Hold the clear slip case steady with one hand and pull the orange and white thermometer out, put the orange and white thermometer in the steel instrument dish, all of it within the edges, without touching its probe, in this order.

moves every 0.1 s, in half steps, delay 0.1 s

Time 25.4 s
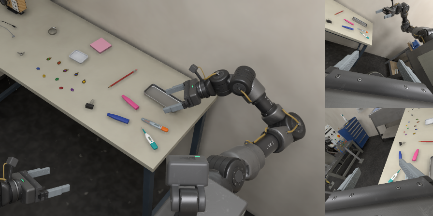C551 R517805507411546496509526596110e623800476 L435797419575541552565465432110e389789323

hold
R501508503501502498500
R500522507502504494460
R502550516503508485460
R503578525505514474460
R505598532506518468470
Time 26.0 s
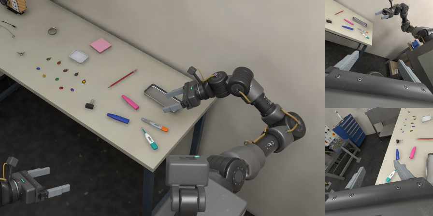C551 R517811509414552500514524596075e623800476 L435797419575541552565465432110e389789323

R505608537508520465500
R507612538507522464500
R508616539508522462500
R509612537507522464500e475448539
R508606536508520465500
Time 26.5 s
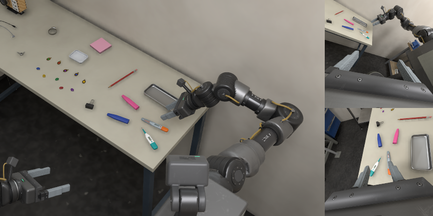C551 R518835517431571514533513593052e620794481 L435797419575541552565465432110e389789324

R506588528507516471500
R506562520506512480500
R505534510502508489500
hold
hold
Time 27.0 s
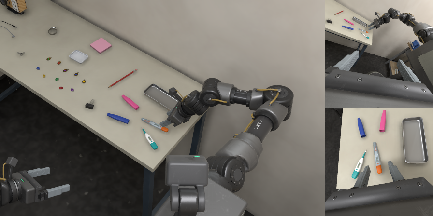C551 R520854523450583525546500589052e613782489 L435797419575541552565465432110e389789324

hold
hold
R499500502
R500500500500500500480
R498506499
R498516496
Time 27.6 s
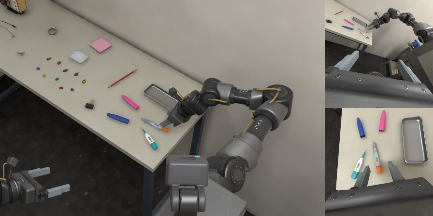C551 R520854523450583525546500589052e612782490 L435797419575541552565465432110e389789324

R496532495501500498500
R495544492
R495546492
R500540493
R499530497
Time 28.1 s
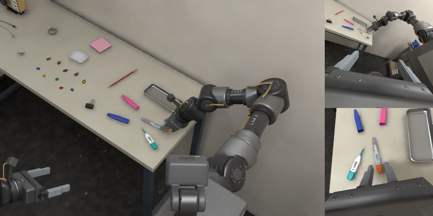C551 R519863522451583526546500589032e608777493 L435797419575541552565465432110e389789323

R501526498
R500518500
hold
hold
R501500498500500500468
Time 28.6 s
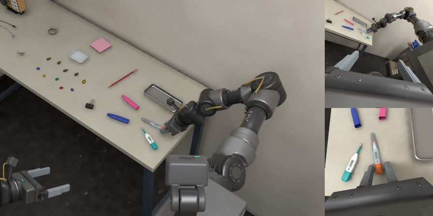C551 R519868522451583526546500589032e604772496 L435797419575541552565465432110e389789324

hold
hold
hold
hold
hold
R498484499
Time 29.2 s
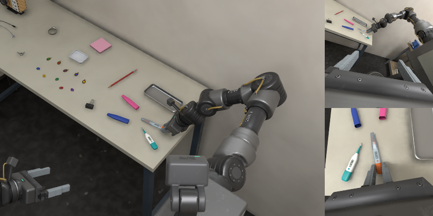C551 R519868522451583526546500589017e604773496 L435797419575541552565465432110e389789324

R496466495
R492444487500494500500
R485432476500484500500 L503500499
R472430455500472500500 L507508507500502504500
R459436438500464500500 L515518517499506509460
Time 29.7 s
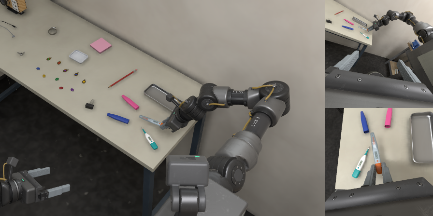C551 R517857519449583523541500591017e610779492 L435797419575541552565465432110e389789324

R449450424500458500500 L531538537501510517460
R444460416498456499500 L545554553502514523460
R443470411498454499500e448432533 L557564563500518529460
R443478408500454500500e434432531 L561568568501518532470
R443484408499456502500 L560570570503518533500
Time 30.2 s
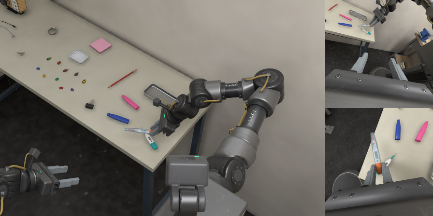C551 R506847502445584507511499599017e603769496 L443807428573551545563475426062e392787336

R441482407499456502500 L561574571503518533500
R442482405497456501500 L560572570500520533500
R444484406497456501500 L558570569500518533500
R444486409499456502500 L556568567501518532500
R450486415499460502500 L552562563502516530500
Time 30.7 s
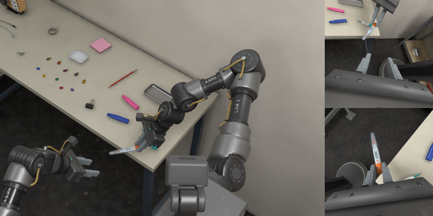C551 R492843478447583485471500596017e583754502 L458825447562571533553492416046e403781361

R461488435500470500500 L539546547502512523500
R473492457498480499500 L525530531502508516500
R485496476 L513514513
R493498488499496502500
L500500500
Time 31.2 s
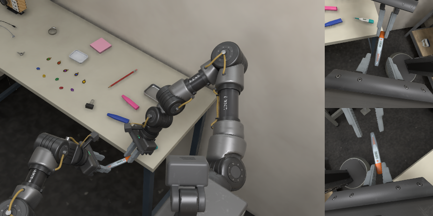C551 R484841466451584474454500589017e566747504 L466834456554579528547500412046e415778375

hold
hold
L508510505499500502489
R500500500 L518520509
L526530515499498502500
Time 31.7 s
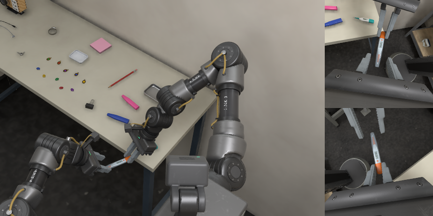C551 R484841466451583474453500589017e567747504 L466835456554579528547500412046e415779376

L525532514
L521530511
L516524508
L509514504
L506506502
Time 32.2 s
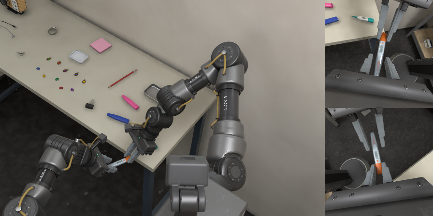C551 R484841466451583474453500589017e567748504 L471842459553580528548500412035e420783379

hold
L500500500500500500465
hold
hold
hold
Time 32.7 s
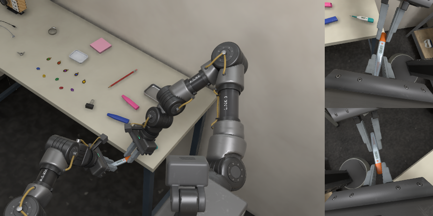C551 R484841466451583475454500589017e567748504 L472843459553580528548500412019e420783380

R503500499
R508500503
R517500506
R527500513
R537500519
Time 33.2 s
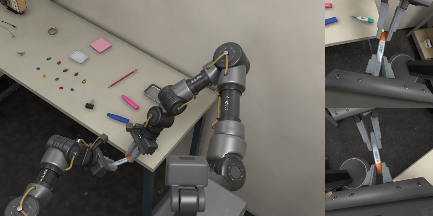C551 R485841466450583474454500589017e568748504 L472842459553580529547500412018e421783380

R557500530e579526489
R575500539e607540481
R589500546501500498500e628560471
R593502551e634580463 L493500496499500502500
R581500555501510498500e619606456 L497498498
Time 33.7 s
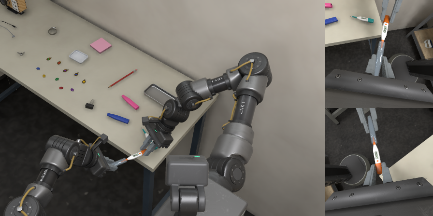C551 R501841475450583474453500588017e589755501 L472843459553580529548500412018e421783380

R565504561501520498500
R551510576501532498500
R542514589499540497500
R533518600499544497500
R528518604501544498500
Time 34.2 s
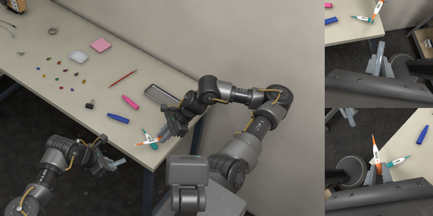C551 R515842492446583485473500596017e611782490 L472842459553580529547500412018e420783379

R523518608503544499500
R520518608501544498500
R517518611500544500500
R517518611501546498500
R517518611503546499500
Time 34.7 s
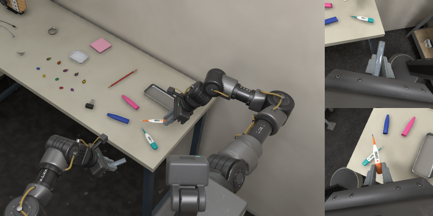C551 R520847518445583504508501600017e613788488 L472842459553580529547500412018e420783379

R517518611503546499500
R517518611502544501500
R517516611502544501500e461404534
R519516607503544499500e444384538
R517514599503540499500e430402538
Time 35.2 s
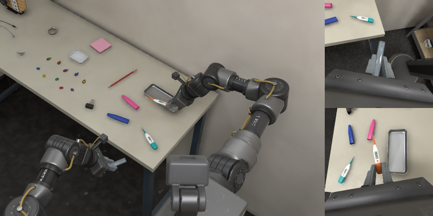C551 R524852544450584523543501590017e608777493 L472842459553580529547500412018e420783379

R510512576503532499500e441450529
R504506553502522501500
R503504528
hold
hold
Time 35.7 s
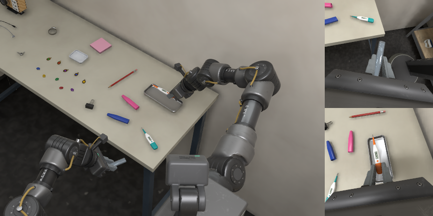C551 R526854558456583533560500580017e597763499 L472842459553580529547500412018e420783379

hold
hold
R503510499500502500500
R504522498
R507538497500502500500
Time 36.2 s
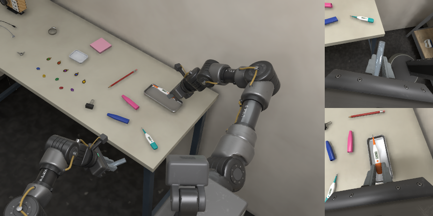C551 R526855558456583533560500580017e596763499 L472842459553580529547500412018e420783379

R507546497500502500500
R507546497
R503536499
R503524499
R500516500500500500510
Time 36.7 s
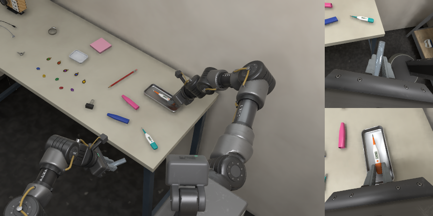C551 R527864557456583534561500579017e592765501 L472843459553580529547500412018e420783379

hold
hold
hold
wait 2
R499486497
R497466493
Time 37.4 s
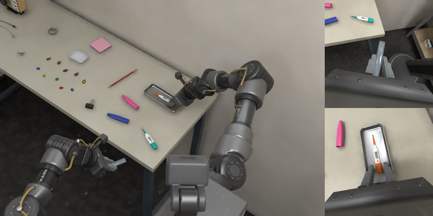C551 R527866557456583534561500579027e591765501 L472842459553580529547500412018e420783379

R490438482500492500500
R484418466500482500500
R469414442500472500500e559508471
R458424418500464500519e550520475
R448442400500460500500e532522483
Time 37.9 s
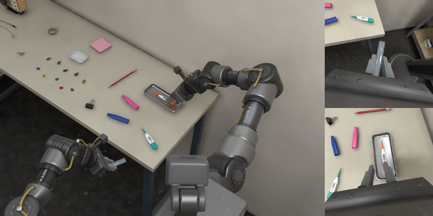C551 R524852551453583530554500584027e601765497 L472842459553580529547500412018e420783380

R445458390498460499500e514512493
R444472388498460499500
R443478385498460499500
R443478385500460500500
R445480383500460500500
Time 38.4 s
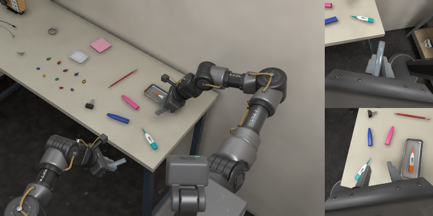C551 R511842526446583514524500597046e604766495 L472843459553580529547500412018e420783379

R445480383500458500500
R443482382497458501500
R443482382497458501500
R443482382497460501500
R445480383500460500500
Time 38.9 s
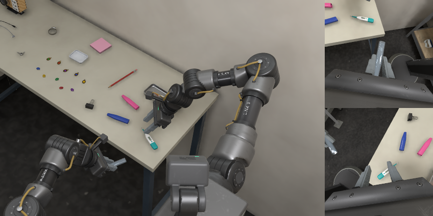C551 R500838502445583497495500600046e593752499 L472842459553580529547500412018e420783380

R446480384500460500500
R449480388499460502500
R451484395497464501500
R462488418497472501500
R474492445497480501500
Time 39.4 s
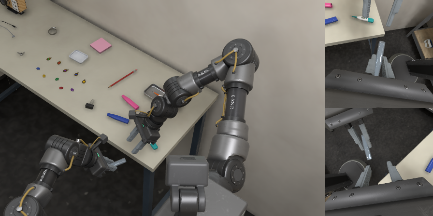C551 R486833473449583479461499592046e572740501 L472842459553580529547500412018e420783379

R488494471
hold
R501500498500500500500
R500500500
hold
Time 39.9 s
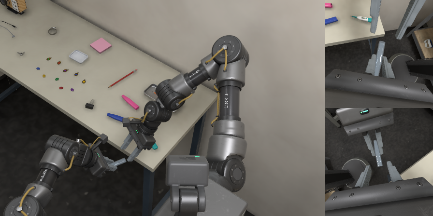C551 R483832465451583474453500588046e565737501 L472842459553580529547500412018e420783379

R493506496500500500488
R487516491
R479526489
R477532488
R477532488
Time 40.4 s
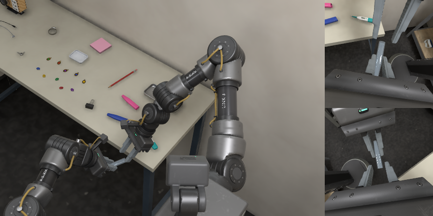C551 R482834464451583474453500588035e561738501 L472842459553580529547500412018e420783379

R482528491
R488520492
hold
hold
R500500500
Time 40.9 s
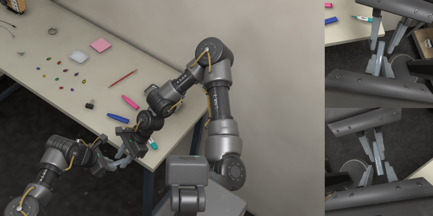C551 R477841462451583474453500588034e553741502 L472842459553580529547500412018e420783379

R500500500500498500466
hold
hold
hold
hold
hold
